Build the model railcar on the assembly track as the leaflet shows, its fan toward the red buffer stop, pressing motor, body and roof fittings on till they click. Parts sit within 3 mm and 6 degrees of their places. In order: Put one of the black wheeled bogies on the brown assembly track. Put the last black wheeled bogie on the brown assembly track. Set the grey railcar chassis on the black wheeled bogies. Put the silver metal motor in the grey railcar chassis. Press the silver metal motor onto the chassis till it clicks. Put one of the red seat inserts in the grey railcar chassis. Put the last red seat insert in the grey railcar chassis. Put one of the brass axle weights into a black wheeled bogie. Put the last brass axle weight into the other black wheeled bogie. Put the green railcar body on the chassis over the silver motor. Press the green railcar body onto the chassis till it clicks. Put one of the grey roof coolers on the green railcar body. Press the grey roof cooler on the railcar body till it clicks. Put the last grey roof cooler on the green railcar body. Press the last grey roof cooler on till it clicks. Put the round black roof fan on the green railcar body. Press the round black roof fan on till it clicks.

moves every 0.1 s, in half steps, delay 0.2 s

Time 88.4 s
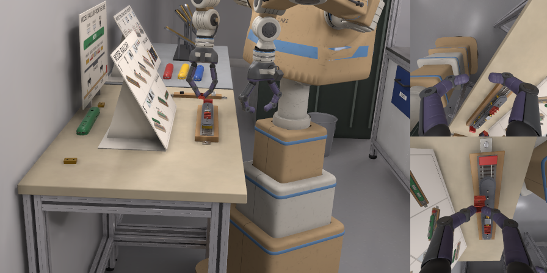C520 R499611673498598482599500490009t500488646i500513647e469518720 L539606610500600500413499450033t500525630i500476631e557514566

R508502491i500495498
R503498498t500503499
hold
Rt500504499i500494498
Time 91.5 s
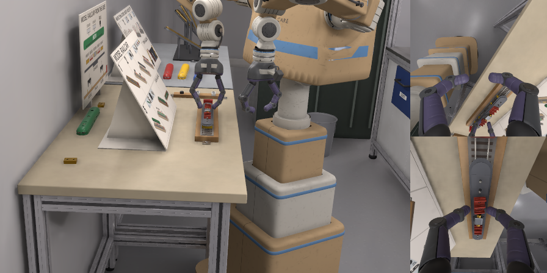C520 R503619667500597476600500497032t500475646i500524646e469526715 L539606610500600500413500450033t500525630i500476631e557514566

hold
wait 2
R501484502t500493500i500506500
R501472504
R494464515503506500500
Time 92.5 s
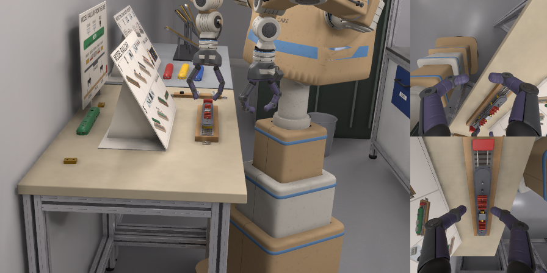C520 R501611671498598480599500489046t500468646i500531647e469519718 L539606610500600500413500450033t500525630i500476631e557514566

R438482602522546493500
R431488603519544492500
R425492602515540493500
R420498596508534497500
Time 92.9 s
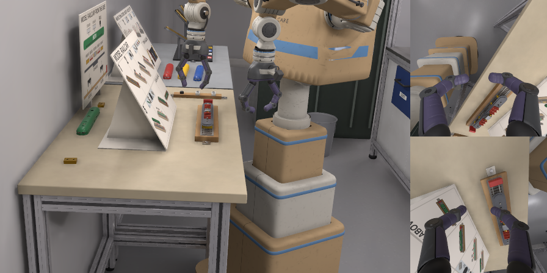C520 R489607691498600495591499459046t500468646i500531647e467513733 L539606610500600500413499450033t500525630i500476631e557514566

R414502591503530500500e513514610
R409506582498524504500e520514599
R403508571493520508500
R394510556493520511500
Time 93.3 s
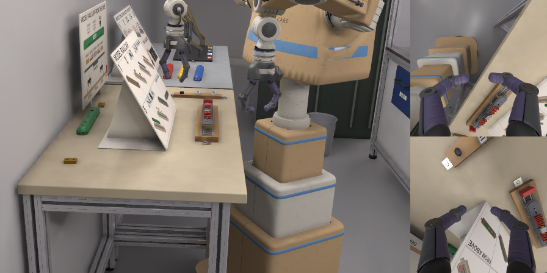C520 R472607711501600498579499439046t500468646i500531647e469516757 L539606610500600500413499450033t500525630i500476631e557514566

R389510540493524511500
R384510518495530509500
R382512496498538507500
R385512471501544504500
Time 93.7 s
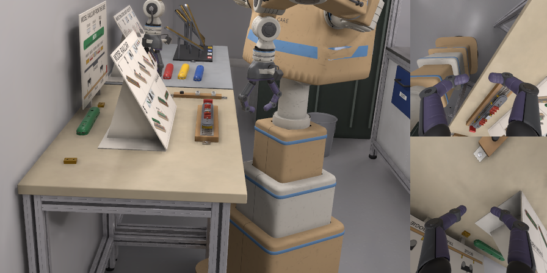C520 R449610721495600493568498426046t500468646i500531647e473520772 L539606610500600500413499450033t500525630i500476631e557514566

R392514450501550504500
R405522432501556507500e469522371
R425528422501556507500
R447530420499548508500
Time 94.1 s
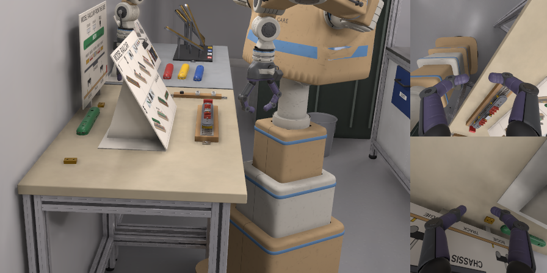C520 R425613715492600495540499408046t500468646i500531647e467523757 L539606610500600499413499450033t500525630i500476631e557514566

R468530431499538508500
R482522451499526506500
R491514469499516506500
R499506486500508503500
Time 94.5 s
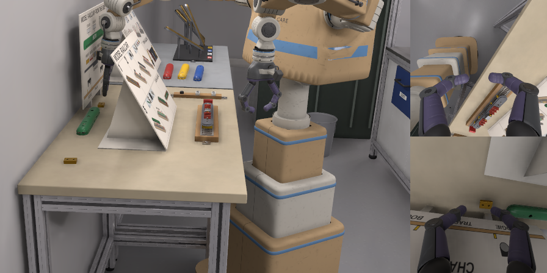C520 R414620701488599499508500400046t500468646i500531647e464530734 L539606610500600499413499450033t500525630i500476631e557514566

hold
hold
hold
hold
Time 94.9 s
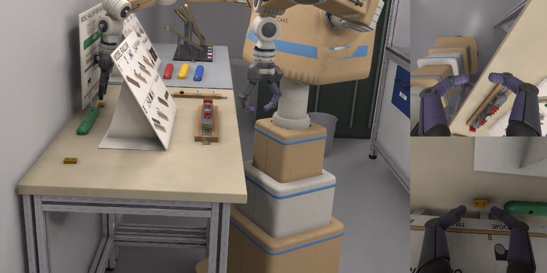C520 R413622698487599499503500400046t500468646i500531647e465533728 L539606610500600500413499450033t500525630i500476631e557514566

hold
R507496499
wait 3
R504510499
R502522496501502502500
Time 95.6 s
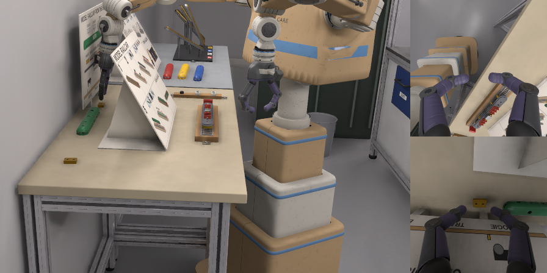C520 R413621698486599499503500400046t500468646i500531647e465533728 L539606610500600500413499450033t500525630i500476631e557514566

R500528497
R502524499
R501518502
R503514500
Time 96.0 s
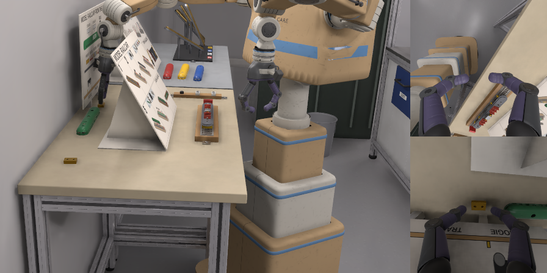C520 R413626697486599500502500400046t500468646i500531647e465536725 L539606610500600500413499450033t500525630i500476631e557514566

R504506502
hold
hold
Rt500505500i500496501
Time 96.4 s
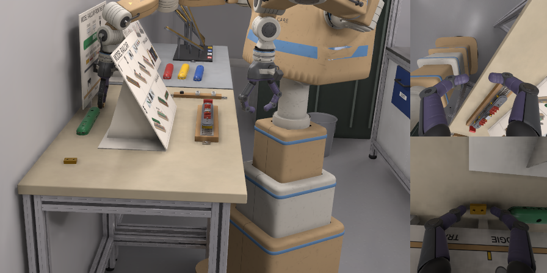C520 R412629697486599500502500400046t500468646i500530646e466539724 L539606610500600500413499450033t500525630i500476631e557514566

hold
Rt500505500
Rt500505500i500495500
Rt500505500i500494500
Rt500505500
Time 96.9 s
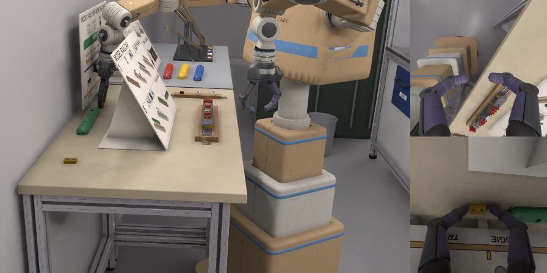C520 R412629697486599500502500400040t500473646i500529647e466539724 L539606610500600500413499450033t500525630i500476631e557514566

Rt500505500i500494500
Rt500505500i500494500
Rt500503500i500498500
Rt500503499i500495499
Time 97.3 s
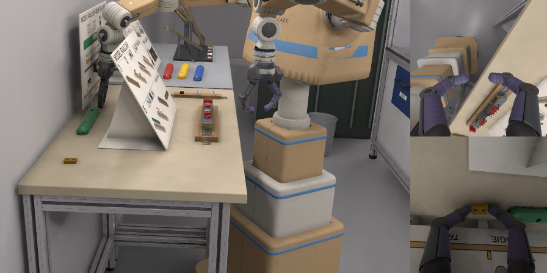C520 R412629697486599500502500400030t500479646i500525647e466539724 L539606610500600500413499450033t500525630i500476631e557514566

Rt500505498i500491497
Ri500490497
Rt500506498
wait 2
R505492506
R509486511
R514486530499500498500
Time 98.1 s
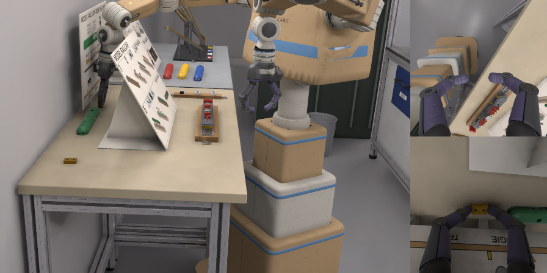C520 R412629697486599500502500400028t500480646i500524646e466539724 L539606610500600500413499450033t500525630i500476631e557514566

R524490553499500496500
R535496580
R543496596499500496500
R556496603499500498500e510482619 Le500504500
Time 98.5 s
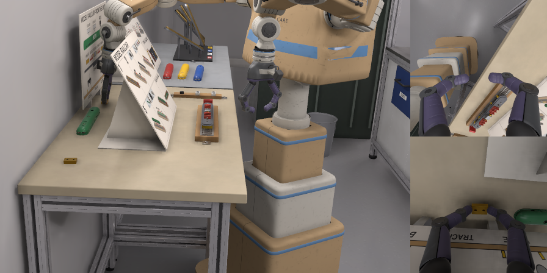C520 R415627705487599500502500400028t500480646i500524646e464536733 L539606610500600500413500450033t500525630i500476631e557514566

R569494603501500502500
R574492590500500503500
R564494572500500503500
R547498550
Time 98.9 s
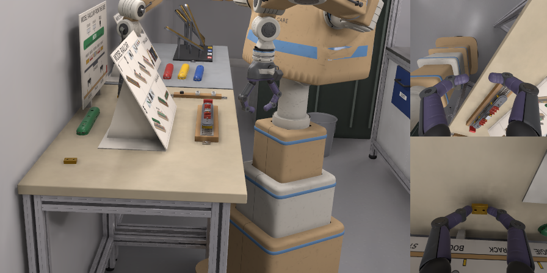C520 R427627726486599500502500400028t500480646i500524646e466532759 L539606610500600500413500450033t500525630i500476631e557514566

R529502530
R516506513
R508508504
R503506500
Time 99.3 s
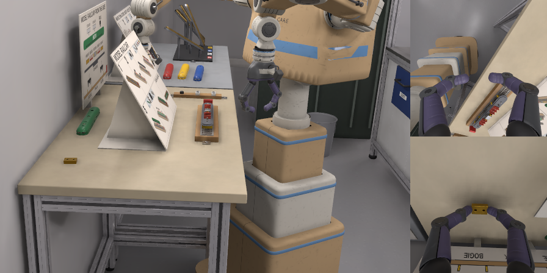C520 R435627735485599499502500400028t500480646i500524646e472532774 L539606610500600500413500450033t500525630i500476631e557514566

R503500500
hold
hold
hold
hold
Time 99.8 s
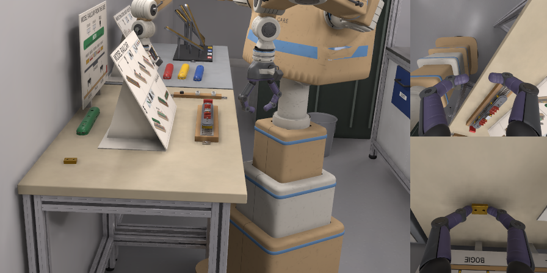C520 R436629736486599500502500400028t500480646i500524646e473533775 L539606610500600500413499450033t500525630i500476631e557514566

R502496499
R500496497
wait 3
Rt500503499i500495499
Rt500500499i500499500
Rt500498500i500502500
Rt500496500i500504500
Rt500490500i500509500
Rt500490500
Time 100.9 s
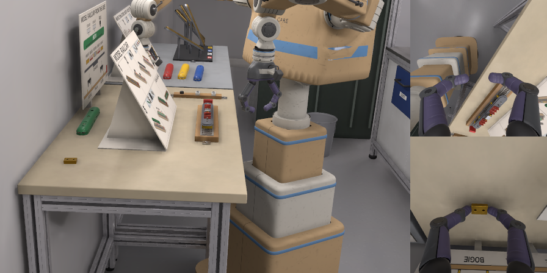C520 R435629735486599500502500400031t500478646i500525647e472533774 L539606610500600500413499450033t500525630i500476631e557514566

Rt500493500i500503500
Rt500498500
hold
hold
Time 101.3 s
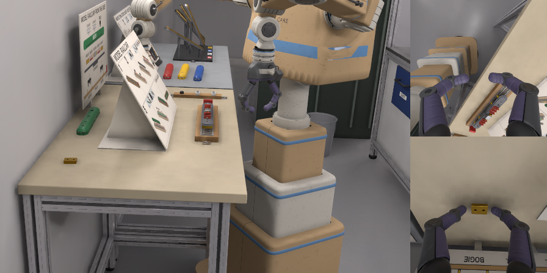C520 R435629735486599500502500400047t500468646i500531647e472533774 L539606610500600500413499450033t500525630i500476631e557514566

R503484500t500505500i500495500
R503472500500498500500
R503472500500492500500t500505500i500495500
R503482500502482499500i500495499
R502486499500470497500t500500501i500499500
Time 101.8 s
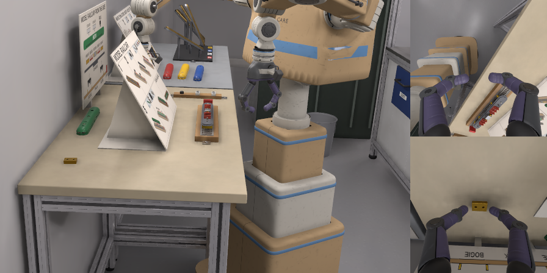C520 R435626736486599499503500400039t500472646i500528647e473532775 L539606610500600500413499450033t500525630i500476631e557514566

R502488499501458494500t500501500e498488494
R503490500501448494500
R502490499502442496500
R502492499502438496500
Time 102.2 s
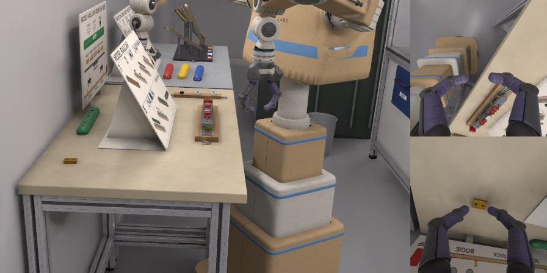C520 R435623736489599497528500404035t500474646i500525646e473530776 L539606610500600500413499450033t500525630i500476631e557514566

R502494499505436496500
R503496500505436496500
R503494500503438498500
R503494500503438498500
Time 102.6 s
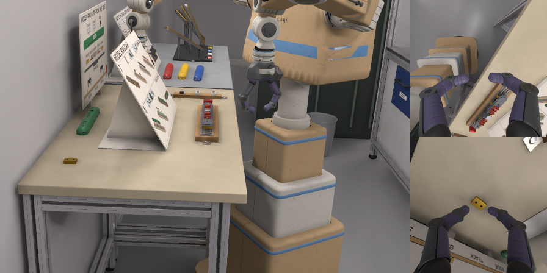C520 R435623735494600495567500426035t500474646i500526646e473529775 L539606610500600500413499450033t500525630i500476631e557514566

R502494499504438499500
R502492499506438498500
R502492499506440498500
R503494500504450499500
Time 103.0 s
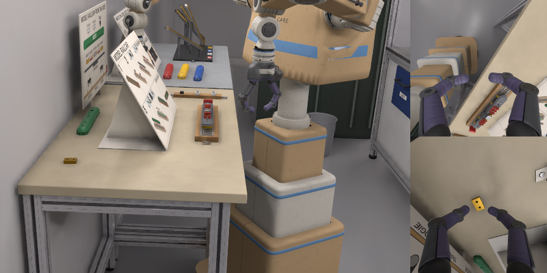C520 R435622736498600496593500463035t500474646i500526646e472528773 L539606610500600499413499450033t500525630i500476631e557514566

R504494502503460500500
R503494500503472500500
R502496499503482500500
hold
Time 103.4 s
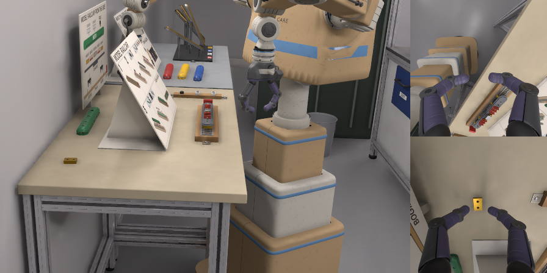C520 R435622736500600498600500497035t500474646i500526646e471526770 L539606610500600500413499450033t500525630i500476631e557514566

hold
hold
R503508498501500502500
R502522496501498502500e494524492
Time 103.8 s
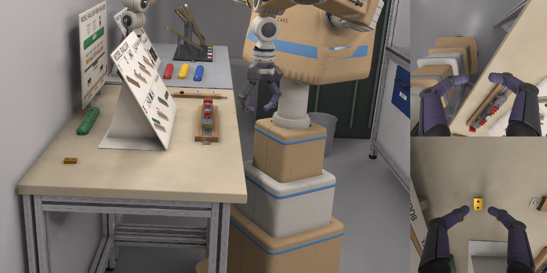C520 R435622736500600499600500502035t500474646i500526646e470526769 L539606610500600500413499450033t500525630i500476631e557514566

R500528497e493526491
R502524499e495522491
R504518499
R504512499
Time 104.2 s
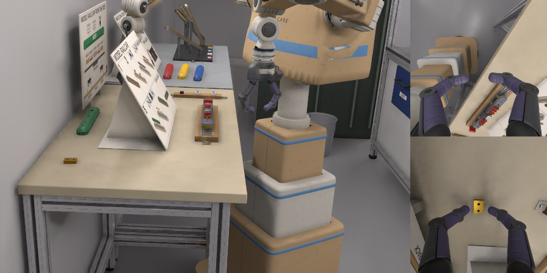C520 R435626735500600500600500503035t500474646i500526646e469530768 L539606610500600500413499450033t500525630i500476631e557514566

R502504499
hold
Rt500499500
hold
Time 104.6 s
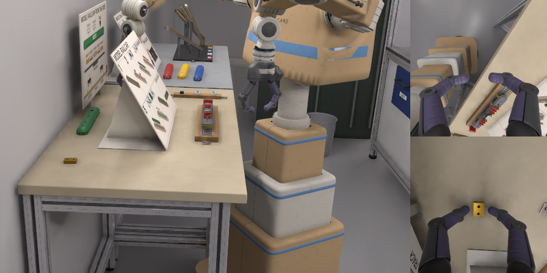C520 R435629735500600500600500503035t500475646i500526646e469532767 L539606610500600500413499450033t500525630i500476631e557514566

Rt500504500i500496500
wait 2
Rt500505500i500496500
Ri500496500
Rt500505500
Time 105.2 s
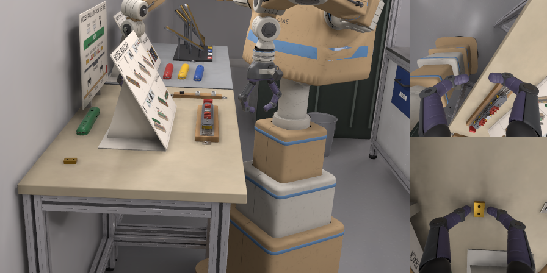C520 R434629735500600500600500503029t500478646i500523646e469532767 L539606610500600500413500450033t500525630i500476631e557514566

Rt500505500i500496500
Ri500496500
Rt500505500
Rt500501500i500499500
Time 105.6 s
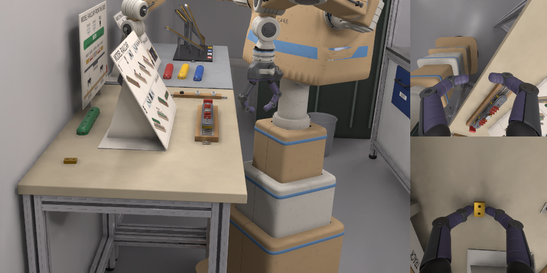C520 R434629735499600500600501503021t500482646i500520646e469532767 L539606610500600500413499450033t500525630i500476631e557514566

R506500501t500504498i500494498
Rt500507497i500489496
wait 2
R506486501t500507498
R507474499
R518460491
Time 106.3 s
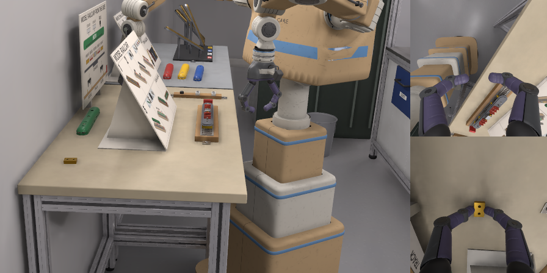C520 R435629735499600500600501503017t500484646i500518646e469532768 L539606610500600500413499450033t500525630i500476631e557514566

R537456479500502500500
R562460466
R585466456502504499500
R603470449
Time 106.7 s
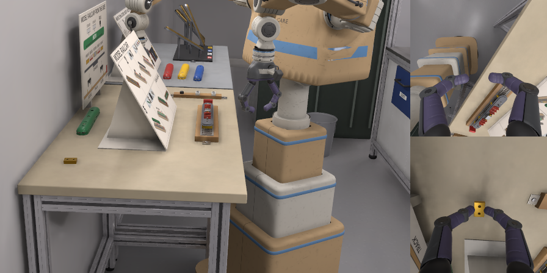C520 R440622732499600500600501502017t500485646i500518646e470529770 L539606610500600500413499450033t500525630i500476631e557514566

R611470447500504497500e495480484
R614470448
R615468445499502498500e487468449
R609472434e482464422
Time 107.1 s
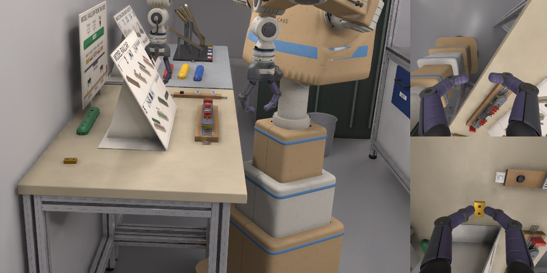C520 R461616722499600500600501500017t500485646i500518646e471526770 L539606610500600500413500450033t500525630i500476631e557514566

R603476421500502497500e480464394
R590484408e483474373
R584490400
R579498400
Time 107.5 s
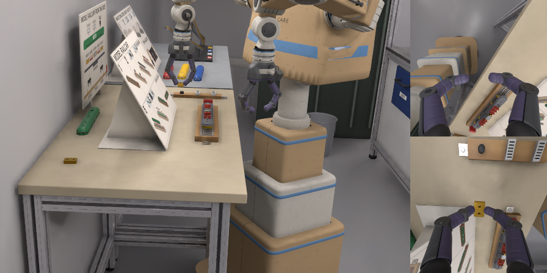C520 R482611707499600500600501498017t500485646i500518646e467518755 L539606610500600499413500450033t500525630i500476631e557514566

R575506402
R565508415
R553508435
R536508456
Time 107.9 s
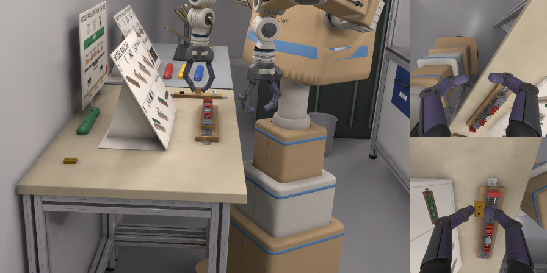C520 R497611686500600501600500498017t500485646i500518646e468517726 L539606610500600500413499450033t500525630i500476631e557514566

R523506474
hold
R504498499
hold
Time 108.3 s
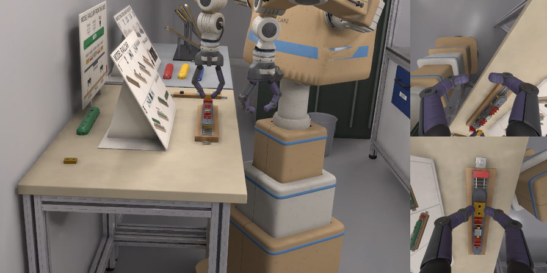C520 R504613678500600501600500498017t500485646i500518646e471519712 L539606610500600500413499450033t500525630i500476631e557514566

hold
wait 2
R499498506
hold
hold
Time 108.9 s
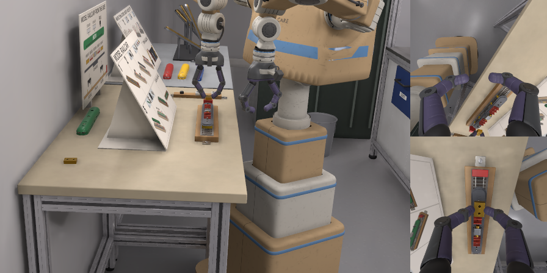C520 R504613677500600500600500498017t500485646i500518646e472519711 L539606610500600500413499450033t500525630i500476631e557514566

hold
R501508502
R501518502
R501518502
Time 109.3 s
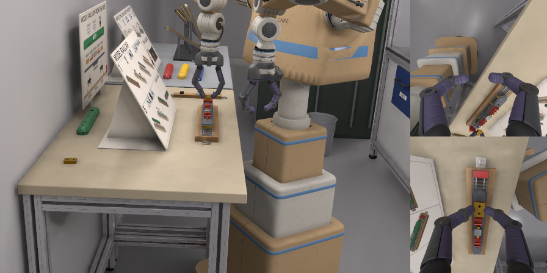C520 R503613678500600500600500498017t500485646i500518646e471519712 L539606610500600500413499450033t500525630i500476631e557514566

R500512500
R501508502
R501508502
R501506502e502500496
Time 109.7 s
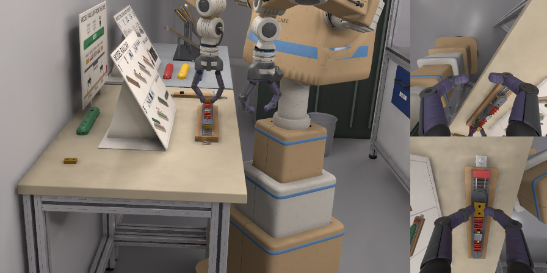C520 R503617678500600500600500498017t500485646i500518646e471522711 L539606610500600500413499450033t500525630i500476631e557514566

R501506502
hold
hold
hold
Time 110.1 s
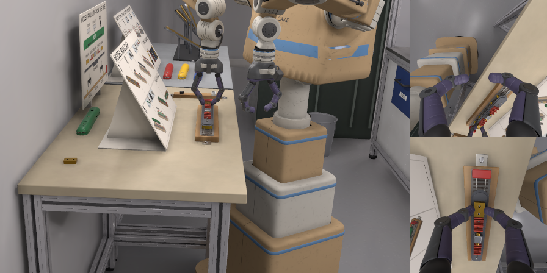C520 R503619678500600500600500498017t500485646i500518646e471523710 L539606610500600500413500450033t500525630i500476631e557514566

Rt500504499i500495499
Rt500499500i500499500
Rt500498500i500502500
Rt500496500i500504500
Rt500491500i500507500
Rt500492500i500507500
Rt500495500i500503500
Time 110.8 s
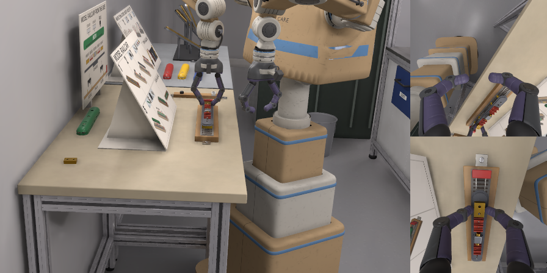C520 R503619678500600500600500498022t500482646i500520646e471523710 L539606610500600500413499450033t500525630i500476631e557514566

hold
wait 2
R501482502 Lt500501500i500499500
R501464502
R502448496
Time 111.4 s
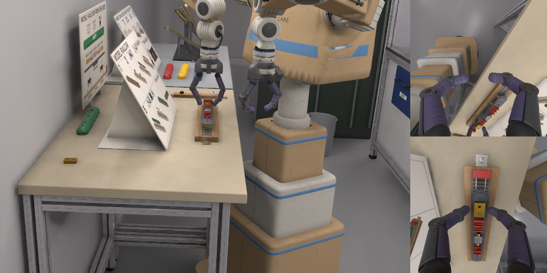C520 R503619678500600500600500498033t500475646i500525646e471523710 L539606610500600500413499450033t500525630i500476631e557514566

R500442490
R500450490
R502466493
R503482498
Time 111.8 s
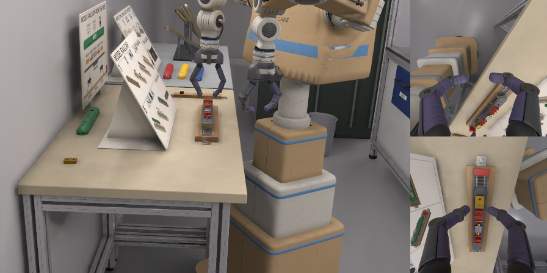C520 R503610677500600500600500498033t500475646i500525646e472516712 L539606610500600500413499450035t500526630i500475631e557514566

R502492499
hold
hold
hold
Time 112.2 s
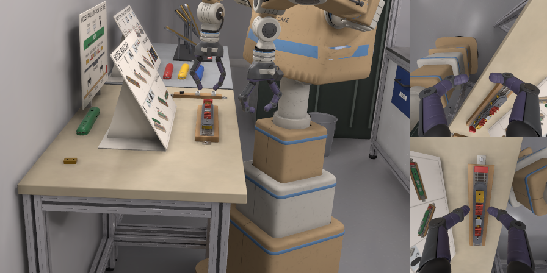C520 R503605675500600500600500498033t500475646i500525646e473513712 L539606610500600500413500450035t500526630i500475631e557514566

B500502495
B500506487
B500510477
R503498500 B501513468
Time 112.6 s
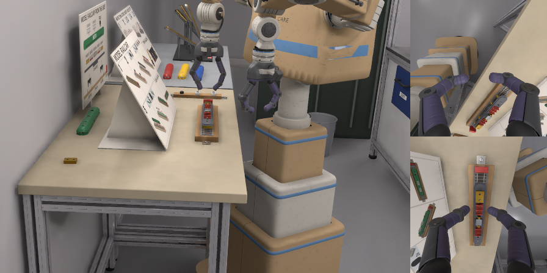C520 R503605676500600500600500497033t500475646i500525646e473513713 L539606610500600500413499451035t500526630i500475631e557514566

B501517458
B501521450
B501525441
B502527435
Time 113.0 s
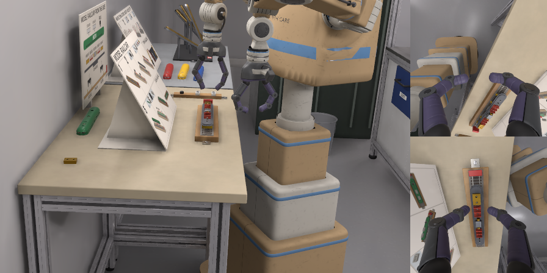C520 R505606678500600500599500487033t500475646i500525646e478513717 L534606609500600500408500461035t500526630i500475631e549514563

B502529428
B502532423
B502534420
B503534419
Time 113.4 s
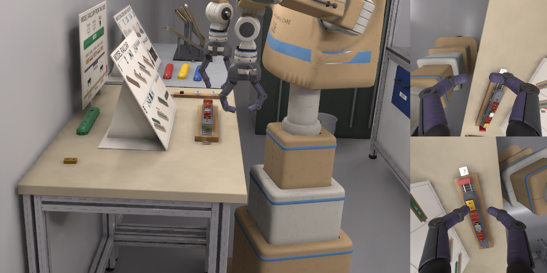C520 R511606681500600500595500468033t500475646i500525646e491513724 L525606607500600500402500479035t500526630i500475631e532514560

B503534417
B503534417
B503535417
B503534419
